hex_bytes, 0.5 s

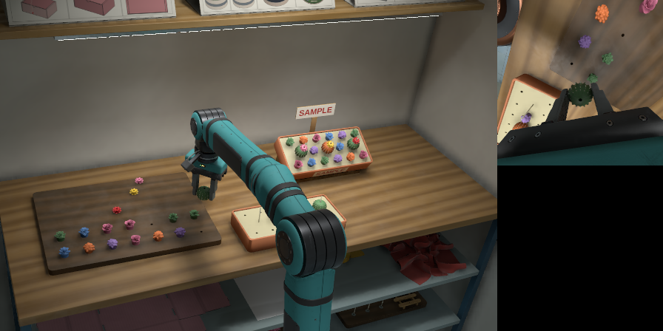R -25 1061 1494, 0 100 0, -93 0 37, 41. Base. Camera 1190, 5 54 84, 100 -10 0

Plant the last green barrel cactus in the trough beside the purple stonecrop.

632295719800800800A64800800800
